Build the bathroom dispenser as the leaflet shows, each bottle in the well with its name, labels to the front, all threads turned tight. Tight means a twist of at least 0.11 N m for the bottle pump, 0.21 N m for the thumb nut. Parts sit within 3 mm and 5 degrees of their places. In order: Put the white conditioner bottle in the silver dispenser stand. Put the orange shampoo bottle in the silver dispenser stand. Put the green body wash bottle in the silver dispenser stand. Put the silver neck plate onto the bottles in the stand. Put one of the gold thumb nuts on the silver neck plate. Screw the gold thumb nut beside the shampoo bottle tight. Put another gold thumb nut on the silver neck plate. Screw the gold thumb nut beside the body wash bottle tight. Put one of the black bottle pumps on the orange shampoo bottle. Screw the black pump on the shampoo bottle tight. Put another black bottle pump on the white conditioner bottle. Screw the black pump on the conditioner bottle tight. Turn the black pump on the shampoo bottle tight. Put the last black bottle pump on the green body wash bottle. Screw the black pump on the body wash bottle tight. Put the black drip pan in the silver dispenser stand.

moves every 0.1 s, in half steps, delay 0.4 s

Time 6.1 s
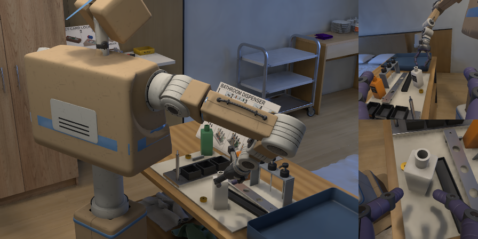C522 R539705612477576561594500535042t500470646i500529646e564620524 L460655685573507432432507427126t500575646i500426647e365637695

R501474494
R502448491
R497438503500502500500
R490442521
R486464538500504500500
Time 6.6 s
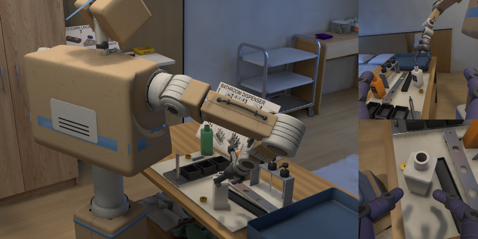C522 R540703612477576561594500535042t500470646i500529646e564619523 L460655685573507432432507427126t500575646i500426647e365637695

R483490545
R483524545500502500500
R486548538500502500500
R488556527
R492548518
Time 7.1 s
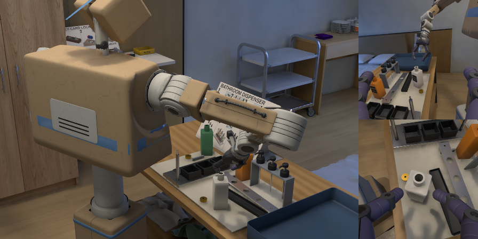C522 R538693618478576562595500533042t500470646i500529646e565617525 L460655685573507432432507427126t500575646i500426647e365637695

R494528508
hold
hold
hold
hold
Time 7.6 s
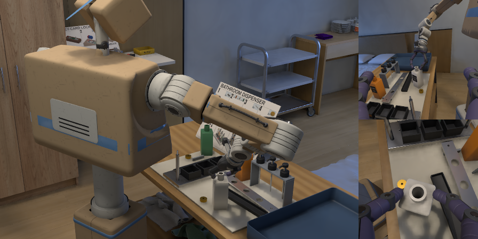C522 R535705626479576562595501532042t500470646i500529646e565628533 L460655685573507432432507427126t500575646i500426647e365637695

hold
R500498500
hold
R500496500502502500500
R500496498
R499498496500500500500
Rt500505500i500495500
hold
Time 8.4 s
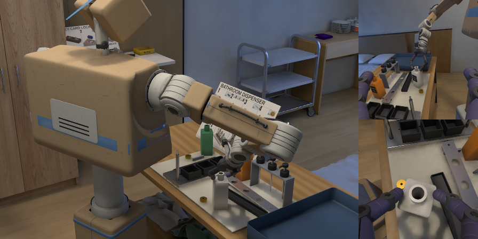C522 R536705626479576562595500532042t500470646i500529646e565628533 L460655685573507432432507427126t500575646i500426647e365637695

Rt500505500
Rt500505500i500495500
Rt500505500i500495500
Rt500505500
Rt500505500i500495500
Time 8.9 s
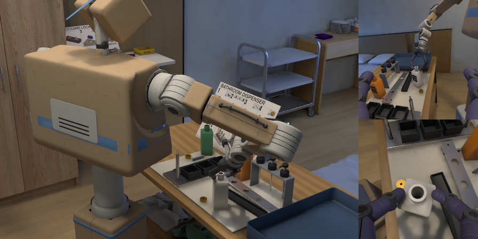C522 R536705625479575562595500531034t500475646i500525646e565628533 L460655685573507432432507427126t500575646i500426647e365637695

Rt500500501i500495500
Rt500499500
Rt500505498i500496498
Rt500513495i500487495
Rt500519492i500478490
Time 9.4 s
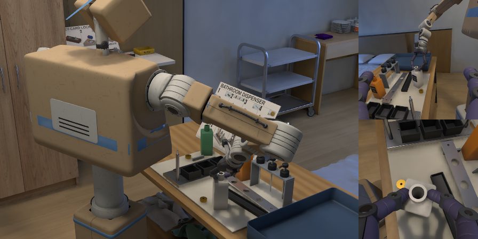C522 R536705625479575562595500531022t500481646i500519647e565628533 L460655685573507432432507427126t500575646i500426647e365637695

R498496500t500519492i500475488
R498486502500496500500i500474488
R498472509500492500500
R495456526500488500500
R493446543500484500500
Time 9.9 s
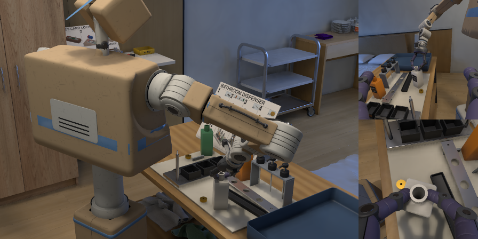C522 R536705626479576562595500531018t500483645i500517646e565628533 L460655685573507432432507427126t500575646i500426647e365637695

R490446566500482500500e515498568
R487456581500482500500e511504588
R482464592500484500500e505508603
R481470597500486500500e497508607
R479474599500488500500e490504611
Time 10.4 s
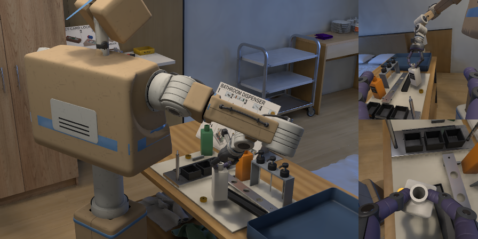C522 R535695634472575559591500542017t500483645i500517646e568627541 L460655685573507432432507427126t500575646i500426647e365637695

R479478599502488498500e482500611
R479484599502488498500e474496612
R479490599500486500500e465492610
R482496594500484500500e457486610
R487502587502482498500e448480606
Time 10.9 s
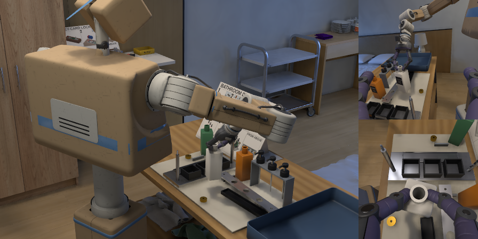C522 R530689660464575555584501554017t500483645i500517646e566628568 L460655686573507432432507427126t500575646i500426647e365637695

R489508572502480498500
R493510553502478500500
R496508530502482500500
R501502512502488498500
R502500500
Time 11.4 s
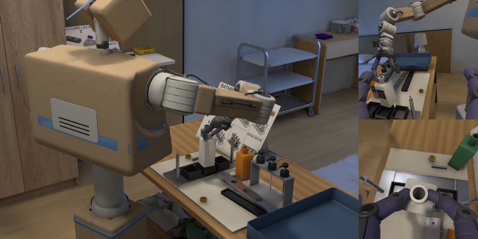C522 R526690684456576548575501567017t500483645i500517646e555624596 L460655686573507432432507427126t500575646i500426647e365637695

hold
hold
hold
hold
hold
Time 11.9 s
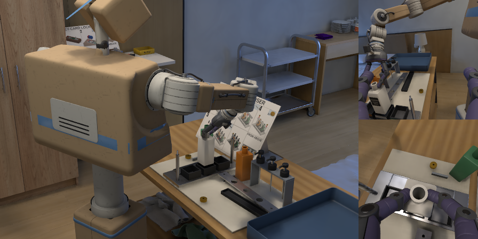C522 R525691689452576544568500574017t500483645i500517646e547622605 L459655686573507432432507427126t500575646i500426647e365637695

hold
R500494490
hold
hold
hold
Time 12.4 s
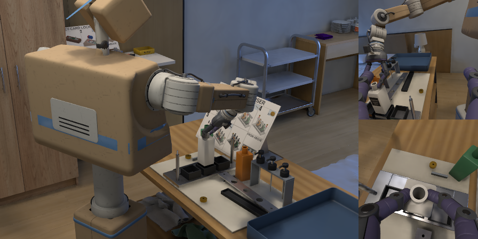C522 R525691689452576544568500573017t500483645i500517646e547622605 L459655686573507432432507427126t500575646i500426647e365637695

hold
R497498495
R497500495502498498500
R497502495
R497504495502500498500
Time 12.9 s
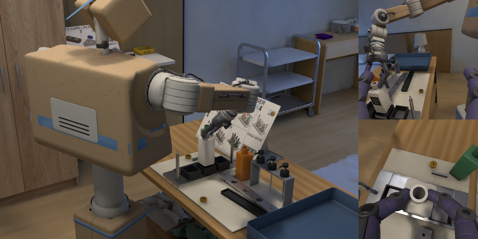C522 R525691688452576544568500573017t500483645i500517646e548622604 L459655686573507432432507427126t500575646i500426647e365637695

R499506494
R499506494
R499506494
R499506494
R501506494
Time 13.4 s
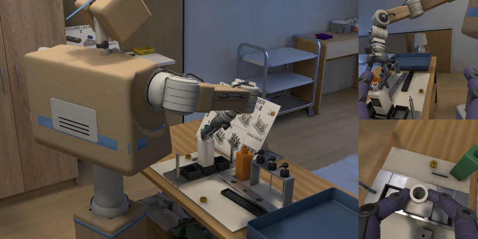C522 R525693688453576545568498574017t500483645i500517646e548623604 L459655686573507432432507427126t500575646i500426647e365637695

R499506494
R499506494
R499506496
R499506496
R499506494
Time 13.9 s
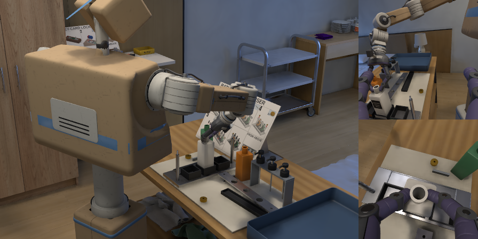C522 R525696688453576545567498574017t500483645i500517646e547624605 L459655686573507432432507427126t500575646i500426647e365637695

R501506494
R501506494
R499506494
R499506494
R499504494
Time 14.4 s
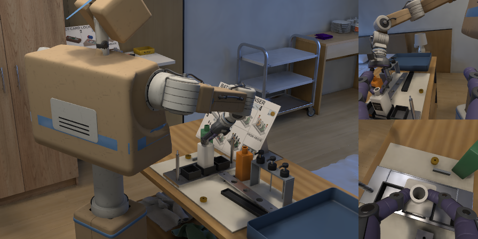C522 R525699688453576545567498574017t500483645i500517646e545625606 L459655686573507432432507427126t500575646i500426647e365637695

R499500494
R499498494
hold
hold
R499498494t500509497i500486495
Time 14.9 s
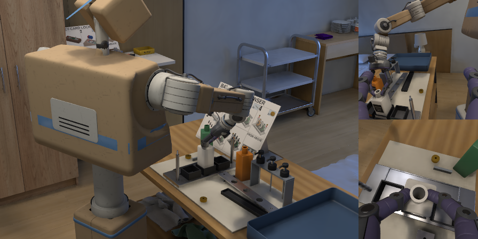C522 R525701688453576545567498574017t500483645i500517646e544627606 L459655686573507432432507427126t500575646i500426647e365637695

Rt500499500i500499500
Rt500498500i500502500
Rt500496500i500504500
Rt500491500i500509500
R499496494t500490500i500510500
Rt500490500i500507500
Rt500496500i500503500
Rt500500501
hold
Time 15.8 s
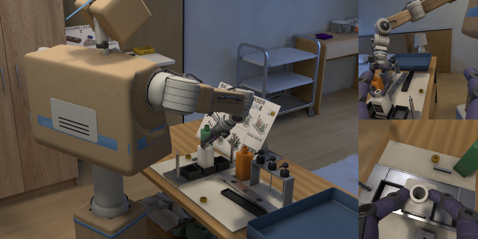C522 R525702688453576545567498574031t500476646i500524646e544627606 L459655686573507432432507427126t500575646i500426647e365637695

Rt500501500
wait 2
R502482491500506500500t500499500i500501500
R507466486500514500500
R514452480500522500500
R520444479498526500500
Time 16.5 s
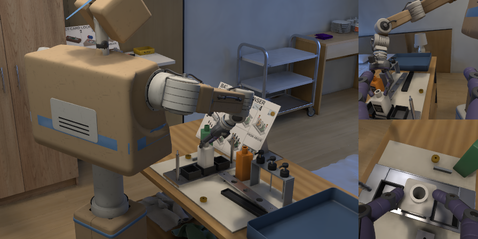C522 R525702688453576545567498574041t500471646i500528646e544627606 L459655686573507432432507427126t500575646i500426647e365637695

R529442481498532500500
R535446484500536500500e536488459
R540464487500538500500
R543476490498538500500
R546492494498536500500
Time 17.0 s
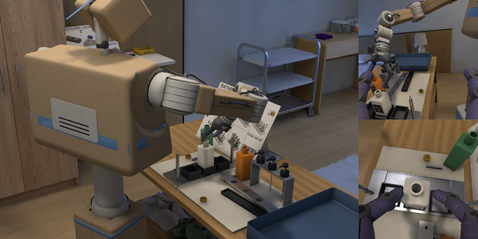C522 R529690685463577553581499558042t500470646i500529646e555627594 L459655686573507432432507427126t500575646i500426647e365637695

R548502495500538500500
R546506494500538500500
R545508492500538500500e497528484
R544508484502538500500e496534480
R546510477500538500500e495534479
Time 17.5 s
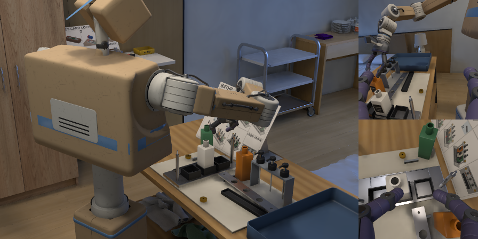C522 R541686684483577561596499528042t500470646i500529646e560627587 L459655686573507432432507427126t500575646i500426647e365637695

R551510472500538500500e495532479
R551514470498538500500e488540482
R541516474498538500500e475550491
R529516481498534500500e467552501
R514512489498528500500e469542507
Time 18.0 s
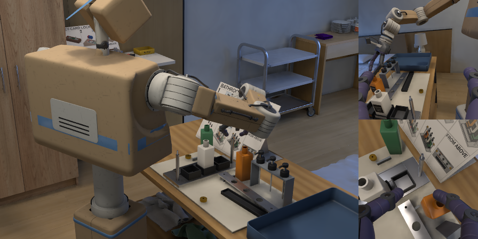C522 R555689680504577563600500494042t500470646i500529646e560634581 L459655686573507432432507427126t500575646i500426647e365637695

R505508495498522500500e474528512
R500502498500514498500e482516510
R500500498500506498500
hold
hold
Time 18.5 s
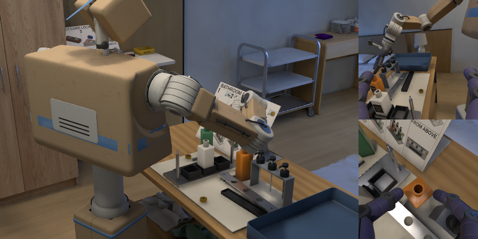C522 R562693676520579558594501467042t500470646i500529646e553645580 L460655686573507432432507427126t500575646i500426647e365638695

hold
hold
R500496498
R500494500
R498496500
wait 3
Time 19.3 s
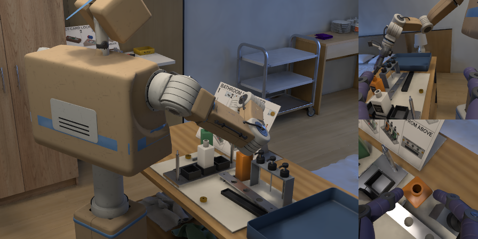C522 R562693676522579557593500465042t500470646i500529646e552646580 L459655686573507432432507427126t500575646i500426647e365637695

R502512502e492510502
R503530505e482520502
R504540507e478524503
R502538510e479520505
R504534507e481516506
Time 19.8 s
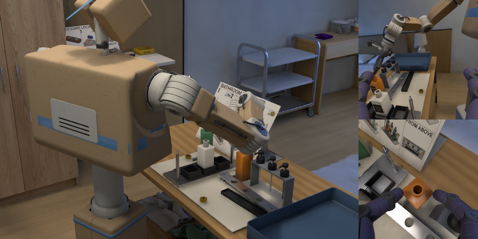C522 R562693677522579557594500465042t500470646i500529646e552646581 L459655686573507432432507427126t500575646i500426647e365637695

R501526506e485512505
R500512502e491506504
hold
hold
hold
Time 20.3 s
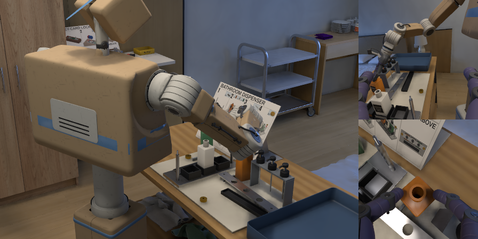C522 R563704680522579557594500465042t500470646i500529646e547652581 L459655686573507432432507427126t500575646i500426647e365638695

hold
Rt500505500i500495500
hold
Rt500505500
Rt500505500i500495500
Rt500505500i500495500
Rt500505500
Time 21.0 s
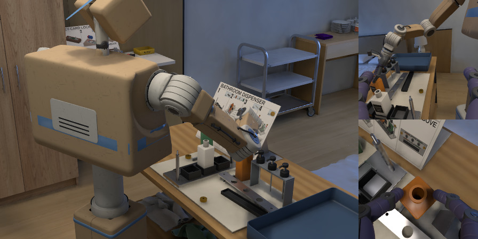C522 R563704680522579557594500465038t500473646i500527646e546652581 L459655686573507432432507427126t500575646i500426647e365637695

Rt500505500i500495500
Rt500505500i500495500
Rt500499500
Rt500503499i500496499
Rt500511496i500486495
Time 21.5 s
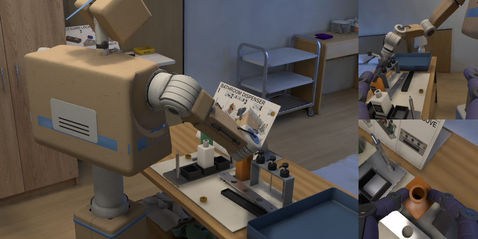C522 R563704680522579557594500465024t500480646i500520646e546652581 L459655686573507432432507427126t500575646i500426647e365637695

Rt500518493i500477490
R500496498500498500500t500519492i500475488
R496484499t500519492i500474488e494502508
R490466502500498500500e486506511
R476444512502496500500e479506523
R466428520502494500500e469504538
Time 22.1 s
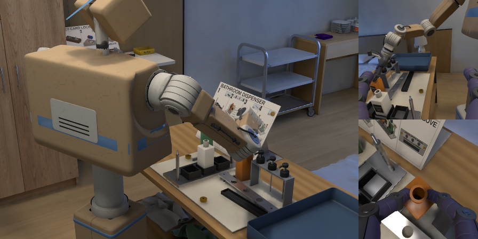C522 R563704680522579557594500465018t500483646i500517646e546652581 L459655686573507432432507427126t500575646i500426647e365637695

R452426531500492500500e462498551
R444438541500492500500
R438452551500492500500
R441474548500492500500
R446494543500490500500
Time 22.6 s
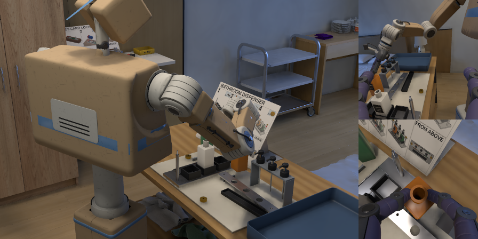C522 R556692684519579559595500469017t500483646i500517646e540654587 L459655686573507432432507427126t500575646i500426647e365638695

R458512532500490500500
R472520521502490500500
R487516507502494500500
R496508499
R499500496
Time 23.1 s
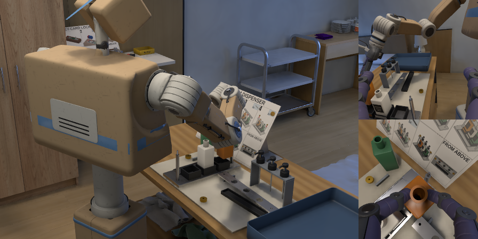C522 R542688697514579559597500477017t500483646i500517646e534650599 L459655686573507432432507427126t500575646i500426647e365638695

hold
hold
hold
hold
R501496494
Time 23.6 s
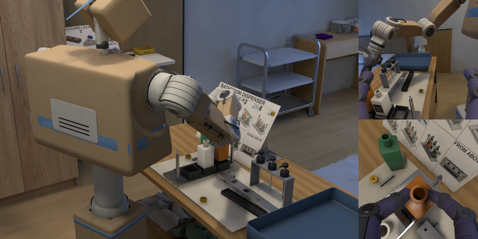C522 R540691699513579560598500480017t500483646i500517646e533650599 L459655686573507432432507427126t500575646i500426647e365638695

hold
hold
hold
R499496496
R499498496502498500500
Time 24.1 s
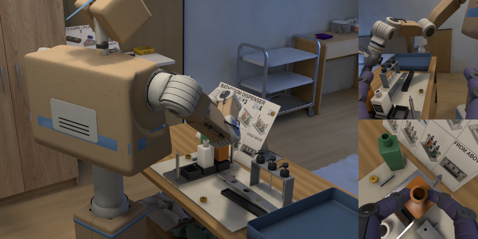C522 R540691698513579560598500480017t500483646i500517646e533650598 L459655686573507432432507427126t500575646i500426647e365638695

R497502497
R499504496502500500500
R497506497502502500500
R499506494
R499506494502500500500
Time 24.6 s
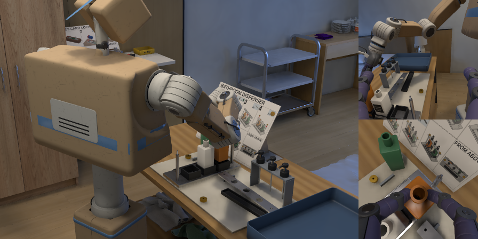C522 R540691699512579561598500481017t500483646i500517646e533650598 L459655686573507432432507427126t500575646i500426647e365638695

R499506496
R499506496
R501506496
R501506496
R499506496
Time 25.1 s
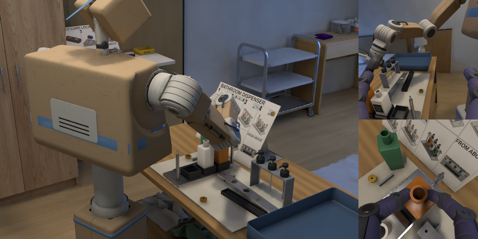C522 R540694698513578561598499480017t500483646i500517646e533651597 L459655686573507432432507427126t500575646i500426647e365638695

R499506496
R501506496
R501506496
R499506496
R499506496
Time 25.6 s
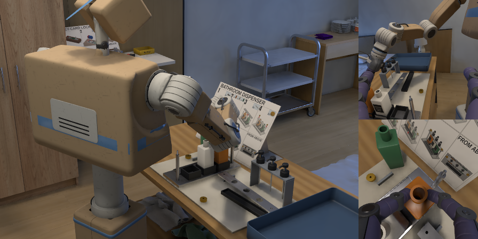C522 R540697699513578561598499480017t500483646i500517646e533652596 L459655686573507432432507427126t500575646i500426647e365638695

R501506496
R501504496
R499502496
R499500496
hold
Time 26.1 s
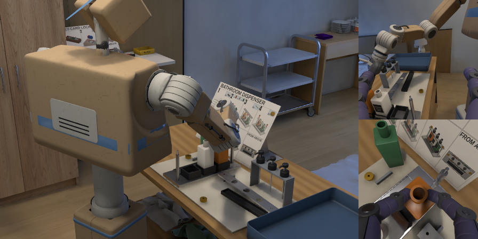C522 R540700699513578561598499480017t500483646i500517646e533653596 L459655686573507432432507427126t500575646i500426647e365638695

hold
Rt500509497i500486495
Rt500501500i500499500
Rt500498500i500502500
Rt500496500i500504500
Rt500489499i500510499
Rt500489500i500510500
Rt500493500i500506500
hold
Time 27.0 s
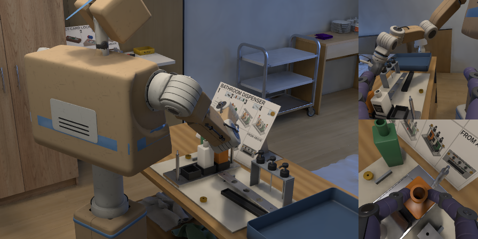C522 R540701698513578562598499480023t500481646i500520647e533653596 L459655686573507432432507427126t500575646i500426647e365638695

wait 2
R502474491i500501500e509490504
R508454488
R525446494
R546452504498500500500
R567466514
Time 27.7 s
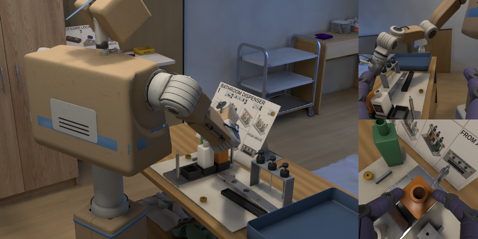C522 R540701698513578561598499480041t500471646i500528646e533652596 L459655686573507432432507427126t500575646i500426647e365638695

R580478519498498502500
R576486518498498502500
R558488512
R531492503
hold
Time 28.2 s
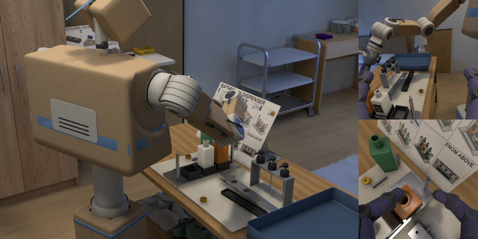C522 R550690700513578561598499480041t500471646i500529646e538644600 L459655686573507432432507427126t500575646i500426647e365638695

hold
hold
B500501501
B499505510
B498512526
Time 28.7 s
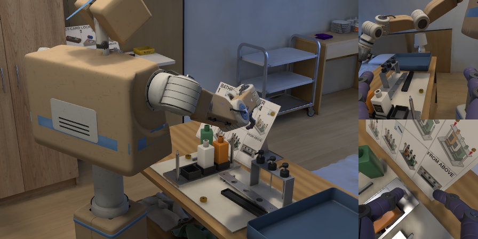C522 R561689703511579561598500481042t500471646i500529646e540638604 L459655686573507432432507427126t500575646i500426647e365638695

B496520543
B494527556
B493531565
B493531565
B493529560
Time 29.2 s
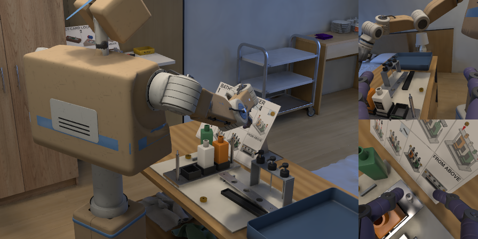C522 R553689710508579561599501486042t500471646i500529646e534638612 L453655688577507436436507424126t500575646i500426647e353638692

B495522547
B497513528
B499507515
B504505516
B510506531
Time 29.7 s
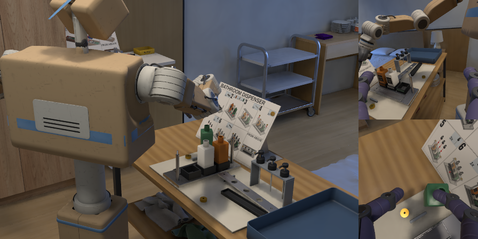C522 R508689737496579561600500508042t500471646i500529646e513638637 L414655694589507454454507411126t500575646i500426647e320638676

B514510548
B517513559
B519514564
B518514563
B516512555
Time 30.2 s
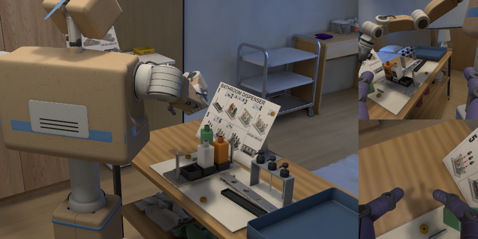C522 R492689747489579561599500517042t500471646i500529646e505638651 L403655695593507463463507407126t500575646i500426647e309637670

B512509541
B507505523
hold
hold
hold
